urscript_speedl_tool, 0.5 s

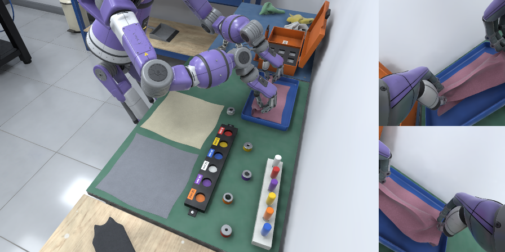R 279 672 734, 7 100 -3, 92 -8 -39, 0, tips 16 42 122, 21 56 125, 4 56 124, -12 52 122. L 348 684 917, 7 100 -3, -92 8 40, 0, tips 16 -42 123, 21 -57 125, 4 -57 125, -13 -53 122. Base. Camera 731, 0 73 68, 100 0 0

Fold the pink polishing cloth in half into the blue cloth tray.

speedl(in_tool([0.000, 0.044, 0.048, 0.06, 0.00, 0.00]), a=5) # right
rq_move(254) # right
set_thumb([0.000, 0.000, 0.000]) # right
set_index([0.000, 0.000, 0.000]) # right
set_middle([0.000, 0.000, 0.000]) # right
set_ring([0.000, 0.000, 0.000]) # right
speedl(in_tool([0.000, -0.006, 0.025, -0.04, 0.00, 0.00]), a=5) # left
rq_move(255) # left
set_thumb([0.000, 0.000, 0.000]) # left
set_index([0.000, 0.000, 0.000]) # left
set_middle([0.000, 0.000, 0.000]) # left
set_ring([0.000, 0.000, 0.000]) # left
set_base([0.000, 0.000, 0.000])
